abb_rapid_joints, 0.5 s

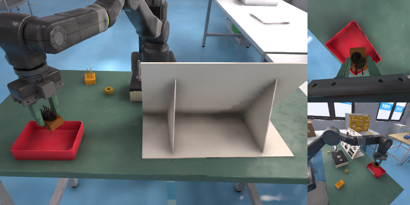R joints 24 64 22 0 95 -77, 700 -351 99, 0 1 -100, -80 59 1, 39. Torso joints 328. Base. Camera 1195 -120 485, -81 8 -58, 9 100 1
MoveAbsJ [23.7,63.6,21.6,0.4,95.1,-77.2], vmax, fine, tool0;
g_MoveTo 39.0;
Set_torso [327.9];
Set_base [0.0,0.0,0.0];

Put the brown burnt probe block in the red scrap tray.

MoveAbsJ [24.4,66.9,17.5,0.4,95.4,-77.0], vmax, fine, tool0;
g_MoveTo 24.7;
